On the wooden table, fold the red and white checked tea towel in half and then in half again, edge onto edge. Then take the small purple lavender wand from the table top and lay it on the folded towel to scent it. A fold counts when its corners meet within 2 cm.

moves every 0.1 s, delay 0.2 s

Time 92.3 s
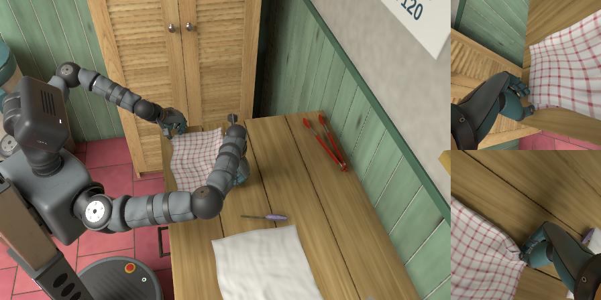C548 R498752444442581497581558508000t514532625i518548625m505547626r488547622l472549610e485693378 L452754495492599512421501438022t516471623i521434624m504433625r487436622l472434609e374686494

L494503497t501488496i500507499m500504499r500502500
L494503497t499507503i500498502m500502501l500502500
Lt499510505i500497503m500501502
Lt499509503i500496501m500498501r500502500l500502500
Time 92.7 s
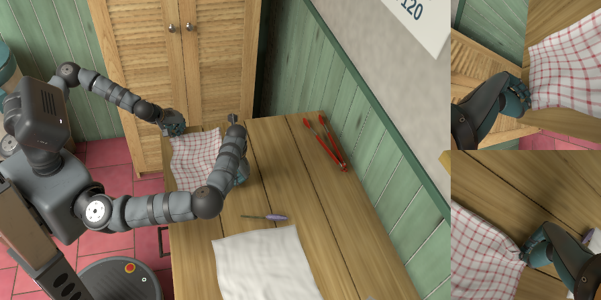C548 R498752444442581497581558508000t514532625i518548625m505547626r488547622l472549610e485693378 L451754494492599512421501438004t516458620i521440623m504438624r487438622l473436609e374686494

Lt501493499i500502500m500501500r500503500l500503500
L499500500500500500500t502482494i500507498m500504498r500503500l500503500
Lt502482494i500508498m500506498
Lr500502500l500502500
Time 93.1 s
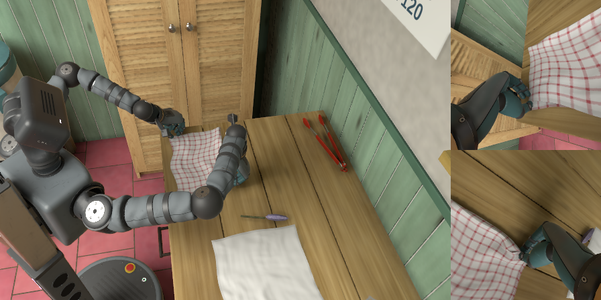C548 R498752444442581497581558508000t514532625i518548625m505547626r488547622l472549610e485693378 L451754494492599512421501438003t516458622i521442624m504439624r487441622l472439609e374686494

Li500505499m500503500
Lt501494498r500502500
Lt501495498l500501500
L500494500t501493498i499507498m500502500r500502500l500502500
L503487500t501492497r500502500
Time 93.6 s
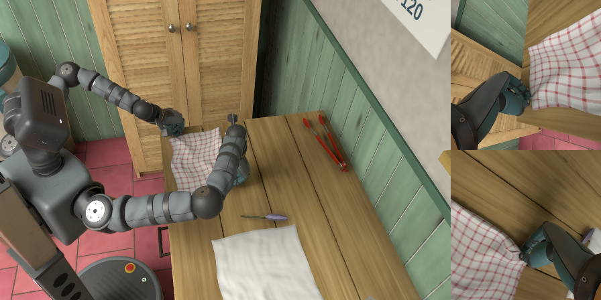C548 R498752444442581497581558508000t514532625i518548625m505547626r488547622l472549610e485693378 L451754494492599512421501438000t516452620i521444624m504444623r487443622l472441609e374686494

L504480499i499508497m500502499l501502500
L504475498t502492497i500509497m500503499r500502500l501502500
L503476498t500509505i501501501m500500502r500504500l500503500
L500487498t500507505i500502501m500501502l500503500
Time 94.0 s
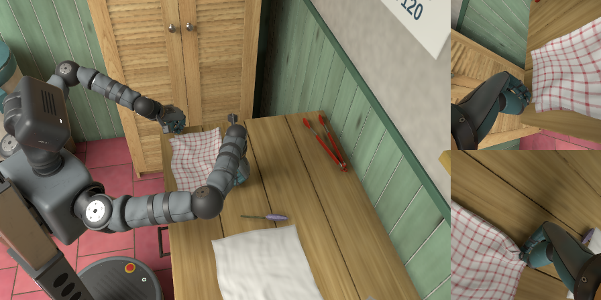C548 R498752444442581497581558508000t514532625i518548625m505547626r488547622l472549610e485693378 L453748494492599512421501438000t515451620i520443624m504445623r487445622l472443609e374683492

Lt500504503i500504500m500503501
Li500505500m500504500
L496502499499500501500t501494498i500503499m500501499
L490508496497500504500t502486495i499507497m501503498
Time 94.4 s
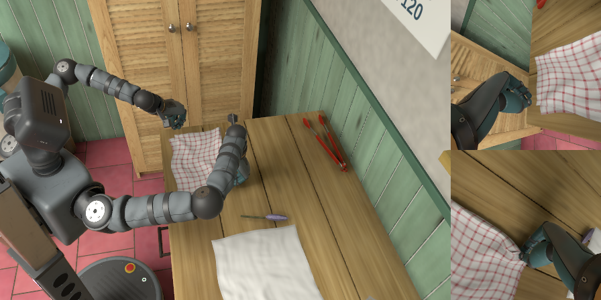C548 R498752444442581497581558508000t514532625i518548625m505547626r488547622l472549610e485693378 L454743494492599512421501438000t515458624i521446625m504447625r487449622l472447609e374681492

L485512493496500506500t502483493i499508496m501503498
L484514493496500507500t501493498i500504499m500501500
L485514493496500507500t501498499i500503499
L488514495497500505500i500502499
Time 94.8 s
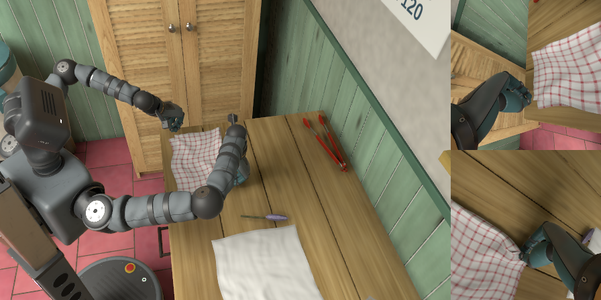C548 R498752444442581497581558508000t514532625i518548625m505547626r488547622l472549610e485693378 L449747492485599508422493438000t515454623i521446625m504448624r487449622l473447609e373683493

L492513497499500503500t500498499m500501500
L496511498
L498508500
L499503504
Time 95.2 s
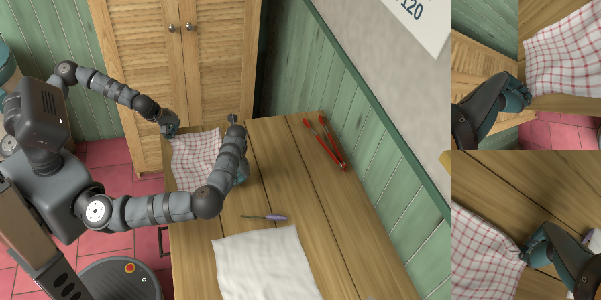C548 R498752444442581497581558508000t514532625i518548625m505547626r488547622l472549610e485693378 L445753490478597505422486439000t515456624i521446625m504448625r487449622l473447609e374685494

L499502508t501490497i499505499m500502499r500503500l500504500
L499502510t503482493i499509497m500504498
L500501510t503479491i499510496m501505497l500503500
L501502509
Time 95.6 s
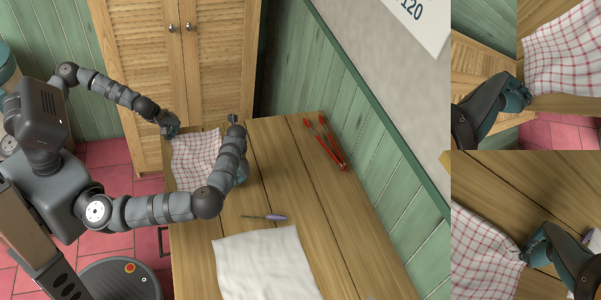C548 R498752444442581497581558508000t514532625i518548625m505547626r488547622l472549610e485693378 L446754492478598505422486439000t514456624i521448625m504449625r487451622l472449609e373686494

L501502506
L499501503m500504498
hold
hold
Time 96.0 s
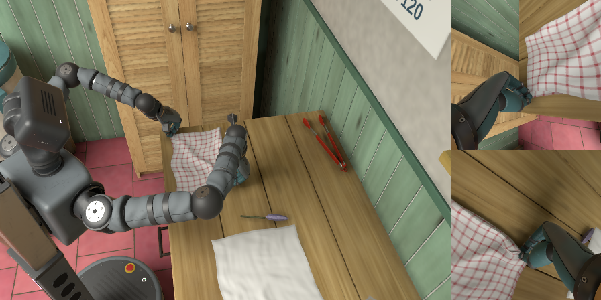C548 R498752444442581497581558508000t514532625i518548625m505547626r488547622l472549610e485693378 L446754495478598505422486439000t514454623i521448625m505449625r487452622l472451609e373687495

L500501502t504482492
Rt502514495i503496498m499503499r499509502l497508502 L501500503t503494497i499500499m500495500r499491502l498492502
R499498500t501492500i502515503m499525502r498525503l496524503 L500492501t501520502i500484502m500482502r499476502l497478503
R499497498t501474500i502539502m499540502r498535501l499536500 L499483500t501538502i500466501m499465501r498461500l499466501e500491496
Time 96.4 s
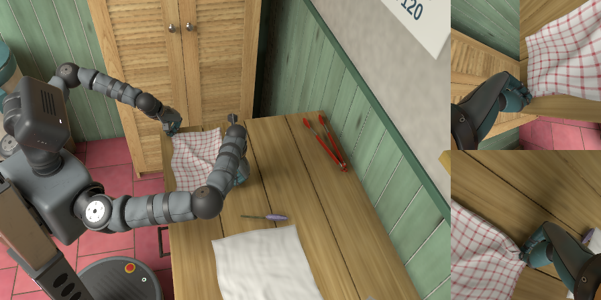C548 R498752444442581497581558508001t514532625i518548625m505548626r487549622l472551610e485693378 L447754495478597505422486439000t514454623i521447625m504448625r487450622l472449610e374687495

R501496490t501470500i501542500m500536499r500532498l502531497 L499474499500499500500t501535502i500471501m500472501r500471499l501471498e499487495
R505494481500500499500t500479500i501527498m500524498 L499470497499497499500t500526499i500479499r502485498l503482497e500488495
R508490476500498496500i501518497m500517498r501510498l503508497 L500478494499494498500m501492499r502493498l503491497e501491495
R508481478500495493500i501513498m500511499r501505499 L501488491498492497500l501493498
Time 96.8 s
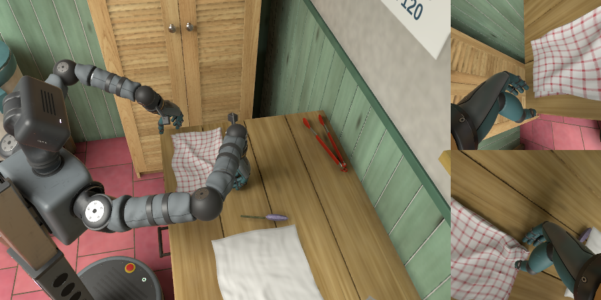C548 R499750441442582498581557509063t515506625i521582626m504584626r486586622l471588610e485693375 L447744495479598504423486437060t515490625i521415626m504415626r486414623l471415610e373682493

R503472489501492491500i500505499m500503500r501502499l501501500 L501493489498490497500
R498470501502489489500i500499500m500498500l500499501 L500494489499490497500
R496479509503485491500i500496501m500496501l500499500 L499495489499490496500
R496490512503483494500l500501500 L500496490498490496500
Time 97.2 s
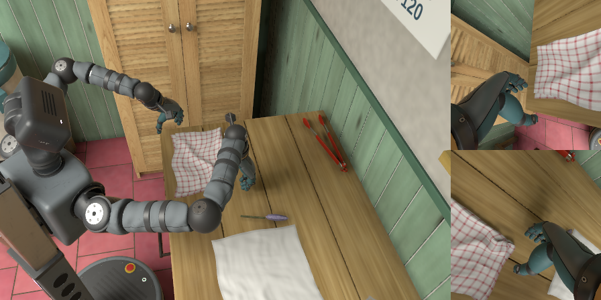C548 R502740435455589493587546520074t515504625i521593625m504593625r487591621l472591609e483691368 L448740490483598499432487427071t515496624i521411626m504410625r488410621l472408608e374679491

R495496513504483496500 L501496489498490496500
R495496513504483496500 L500496489499490496500
R495496513504483496500 L500496489500491497500
R495496513505482497500e500497505 L500496489500491497500
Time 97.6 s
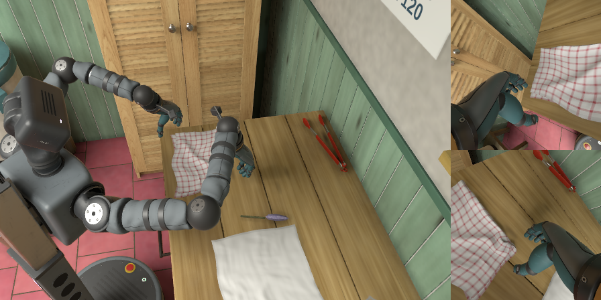C548 R501737441464593487581537544071t515504625i521590626m504590626r487591621l472592608e484690370 L449738486490599494444489418071t515496624i521411626m504410625r488410621l472408608e375678489

R495496513505482497500 L500496489499490496500
R495495513505483497500 L500495489499490496500
R495496513505483498500 L500495489500490496500
R495496513506483498500 L500496489500490496500e507494491
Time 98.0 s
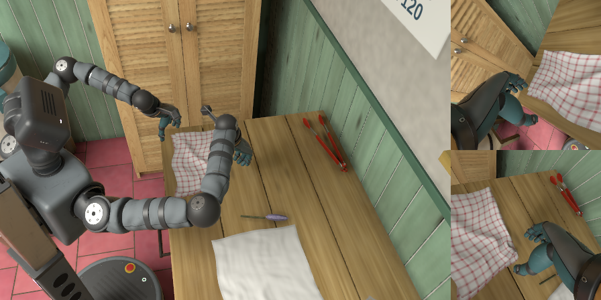C548 R500735447473595485567530568071t515504625i521590626m504590626r487591621l472592608e484690371 L450736481496600493456492410071t515496624i521411626m504410625r488410621l472408608e378676486

R495496513506483498500 L500496489500490496500
R495496513506483499500 L500496489500491496500
R495496513506483499500 L500496489500491497500
R495496513505483499500 L500496489500490497500
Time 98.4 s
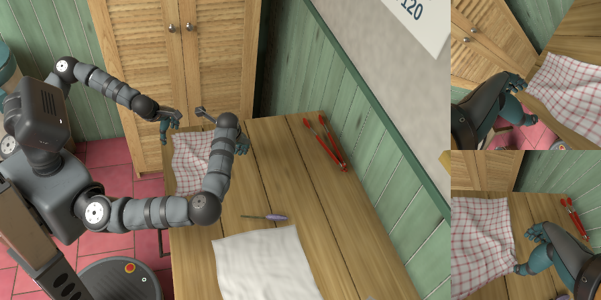C548 R499734453479597487547522585071t515504625i521590626m504590626r487591621l472592608e484691373 L451735476503600493470494405071t515496624i521411626m504410625r488410621l472408608e380673483

R496496513505483500500 L500496489500490496500
R496496512506483500500 L500496489501490496500
R495496513506483501500 L500496488501490496500
R495496513506483501500 L500495488501490496500
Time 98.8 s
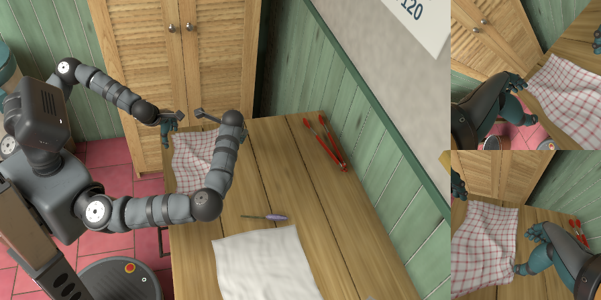C548 R497732459482598490523514596071t515504625i521590626m504590626r487591621l472592608e485692377 L452733471510599494485496401071t515496624i521411626m504410625r488410621l472408608e383672479

R496496513506483501500 L500496489501491497500e511506495
R496496512505483501500 L500496489501491497500e513512498
R496497511504485502500 L500497489501490496500e513511496
R496497510504486502500 L500496489501490497500e512505492
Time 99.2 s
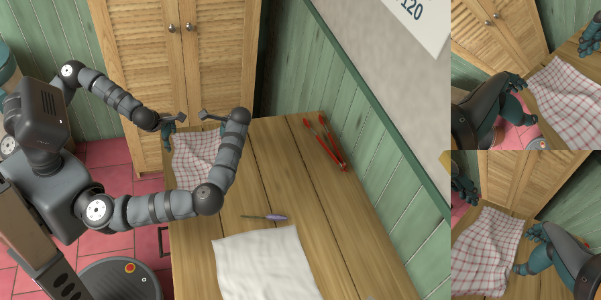C548 R496730465482598494497506600071t515504625i521590626m504590626r487591621l472592608e486694383 L453731466516599498499498400071t515496624i521411626m504410625r488410621l472408608e388673476

R497497508504488501500 L500496489501491497500
R497498506503491501500 L499497490502492497500
R497499503501495501500 L499498494
hold
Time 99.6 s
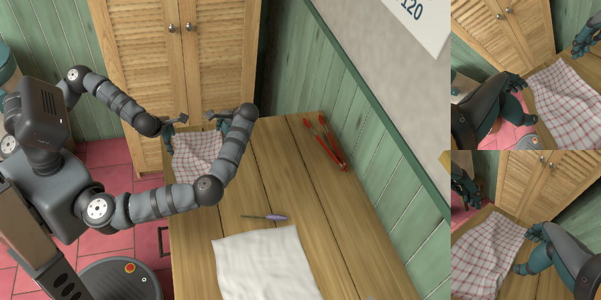C548 R495730469480598495478500598071t515504625i521590626m504590626r487591621l472592608e485695390 L453730462520598503514500401071t515496624i521411626m504410625r488410621l472408608e392674472

R498499500
hold
R498501499500501500500 L499501500
R495509497501504502500 L504509500501502498500e505511503
R491519495501507504500e503508485 L510519501502504496500e510521506
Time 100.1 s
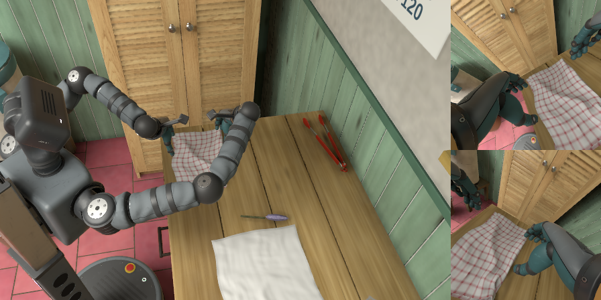C548 R495729469480598495477500597071t515504625i521590626m504590626r487591621l472592608e485696390 L454730461521598503514500401071t515496624i521411626m504410625r488410621l472408608e392674471

R488526494502509506500r500500501e504510480 L514526501503505495500e512529508
R487527494503510506500 L515528501504505494500e513533508
R489528494502508505500 L513528501503505495500e511535508
R491526496502506504500 L509527501502504496500e509535507
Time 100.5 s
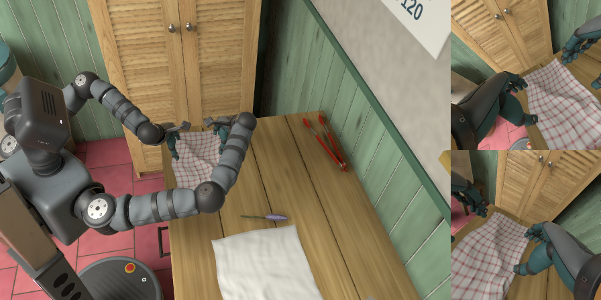C548 R491739468473596500488497599071t515504625i521590626m504590626r487591622l472592608e487700381 L459739462526596505509503400071t515496624i521411626m504410625r488410621l472408608e397685474

R494523498501504502500 L504524501502502497500e507532505
R497520499 L500520500e504526504
R498515499 L499515499e503520502
R498511500 L499510500e502515501
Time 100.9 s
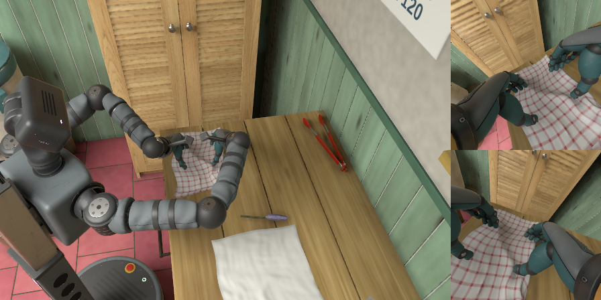C548 R489750466469595505497494600071t515504625i521590626m504590626r487591622l472592608e487704377 L463750462531595507504506400071t515496624i521411626m504410625r488410621l472408608e400698477

Rt500503500i500498500m500499500r500496500l500496501 L498505500e501507500
Rt500510500i499495500m500497499r499494500l500495501
R499501500t501516500i499492500m500495499 L499502500
Rt500512500r499494500l500497500
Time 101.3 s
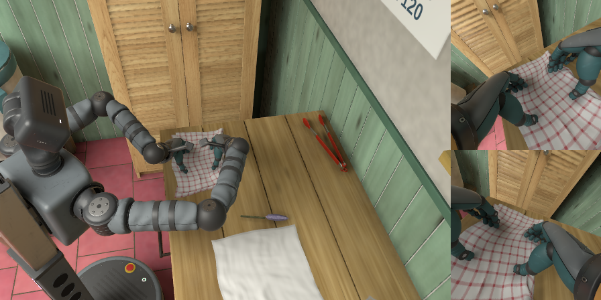C548 R488754466469595505497494600070t515504625i521589626m504589626r488589622l472589609e487705377 L463753462532595507504506400071t515496624i521411626m504410625r488410621l472408608e400702477

R499501499t500505499i500495500m500495500r500492500l500494500
Rt500501499i500496499m500494500r500490500l500492500
R499503499m500494500r500490500l500493500 L499503500r499500501
Rt499496500i501501500m500499500r499495500l500498500
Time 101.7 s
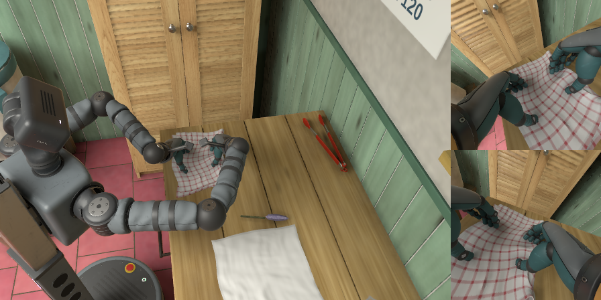C548 R488754467469595505496493600050t516517624i520581626m504583625r488584622l472583609e487705377 L463754462532595507504506400071t515497624i521411626m504410625r488410621l472408608e400702477

Rt499490500i501508500m500506500r499507500l500510500 Lt500499501r499499501
Rt499488500i500511500m500510500r499513500l501511500
Rt500490500i500508500r499515500
Rt500492500r499512499l500503499 Li500499500r499500500l500501500
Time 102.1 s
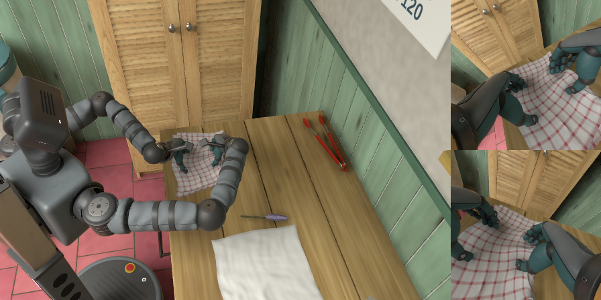C548 R488754467469595506497493600057t515512624i521584625m504584625r488582621l472586610e487705377 L463753462532595508504507400071t515496625i521411626m504410625r488410622l472408608e400702477

R499500500500500500500t499492500l500503499 L499500500t500495500i500501500m500502500r499505500l500505501
Rr499503500 Lt500489500i499505500m500503500
Rt498494500r500497501 Lt501486500i499506500m500504500
Rr500494501 Lt500488499i500507500m500504500r500505500l500503500
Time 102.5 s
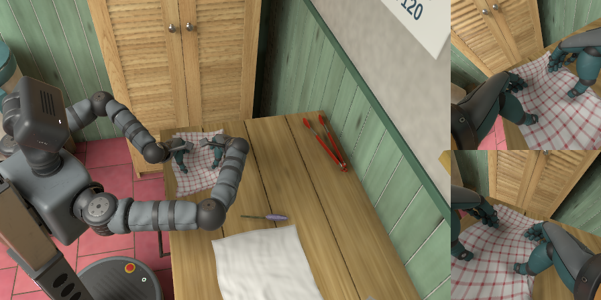C548 R488754467469595505497493600070t516504624i521589625m504589625r487596621l473590609e487705378 L463753463531595507504506400068t515494625i521411626m504411625r487411622l472411609e400702477

Lt500490498i500507499m500506499r500508500l500505500
Lt500493498i500507499m500508499r500510500l500508500
Rr500498500 L499501499t500497500i500506500m500507500r500511500l500508500
R498502499t498500499 L499503499m500506500r500510500l500507500
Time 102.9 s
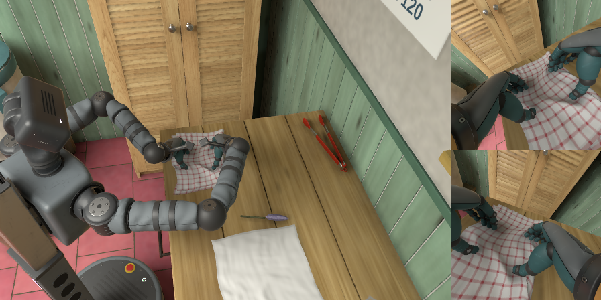C548 R488754467469595505497493600073t516501625i521589625m504589625r487592622l473592608e487705377 L463753463531595508504507400046t516479624i521420625m504418625r487416622l472417609e400702477

Lt500501500r500508500l500505500
R499503499 Li500502500m500503500r500501500l500505500
Rt498501500 Lt499501500m500503500r500501500l500504500
Rt498502500r500498500
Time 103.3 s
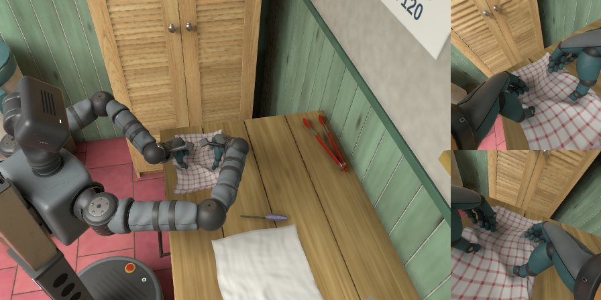C548 R488754467469595506497493600073t515501624i521589625m504589625r487591622l473592608e487705377 L463753463532595508504507400039t516478624i521425626m504425625r488424622l472425609e400702477

Rt498503500 Lt499501501r499500500
Rt497503501 L499503499l500501500
Rt497503501 L499504499e500506501
R498504499t497504501 L498504500i500501500m500501501l500502500e500510502
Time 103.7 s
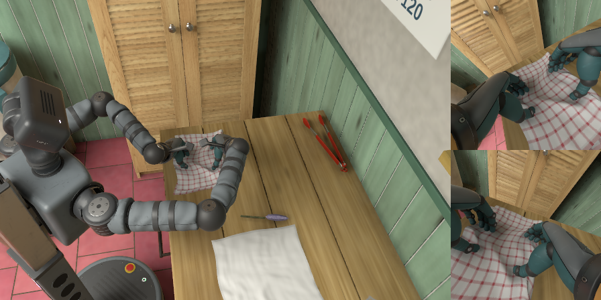C548 R488754467469595506497493600073t516502624i521589625m504589625r488590621l473592608e487705377 L463753463531595508504507400038t515479624i521426625m504427625r488423621l472429609e400702477

L498504500r500500501e499505502
Rt497504500 Le500501500
Rt497504500 Lt500499500i500501500m500501500
R499504500t497504500 Ll501501500
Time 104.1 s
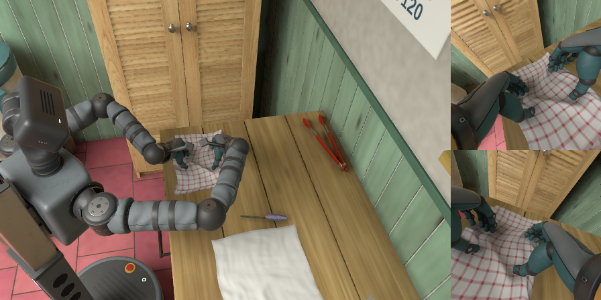C548 R488754467469595505497493600072t515502625i521589625m504589625r488590621l473592608e487705378 L463753463532595508504507400037t515479624i521427625m504428626r488423621l472431609e400703477

Rt497505500
Lm500501500
Rt498506500i500494500m500495500r500495500l500496501 Lt500496499i500502499m500502499r499500500l500501500
Rt499506500l500495501 Lt500489498i500506499m500504499r499501500
Ri500494500m500495500r500495500l500495501 Lt501481495i500509498m500506498r499502500
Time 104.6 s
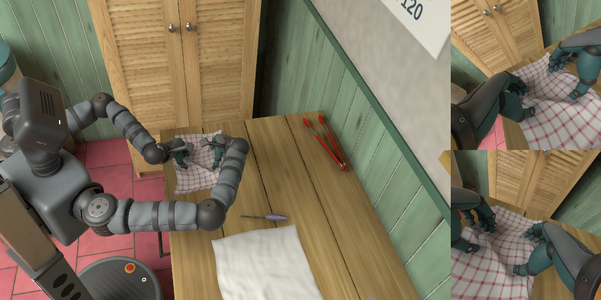C548 R488754467469595505497494600071t516503624i521588625m504588625r488589621l473591609e487705378 L463753462532595508504507400035t515478624i521428625m504429625r488423621l473432609e400703477

Rt499506500i500494500m500495500r500495500l500495500 Lt501481495i500510498m500506498
Rt499506500i500495500m500495500r500495500l500495500 Lt501486496i500508498m500505499l500502500
Rt499506500i500495500m500495500r500495500 Li500506499m500504500l500503500
Rt499506500i500495500m500496500r499495500l500496500 Lt500496499i500504500m500504500l500504500
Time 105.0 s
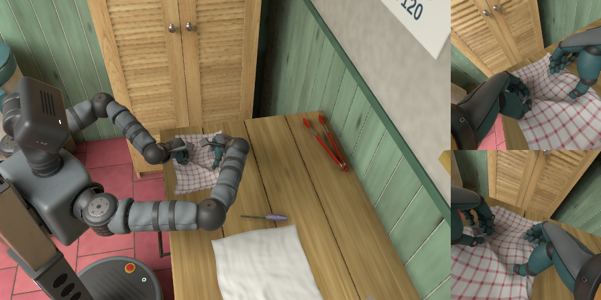C548 R489754467469595505497493600061t516505624i521580625m504581625r488585621l473583609e487705378 L463754463531595508504507400005t516458619i521440623m504436623r488423621l473433609e400703477

Rt499507500i500495500m500495500r499495501l500496500 Lt500497500i500503500m500504500l500504500
Ri500495500m500496500r499495501l500496500 Lt500496499i500504499m500505499l500504500
Rt499507500i500496500m500496500l500496500 Lt500495499i500504499m500505499l500503500
R498504498t499506500i500496500m500496500r500495500l500496500 Lt501494498i500505499m500506499r499502501l500503500
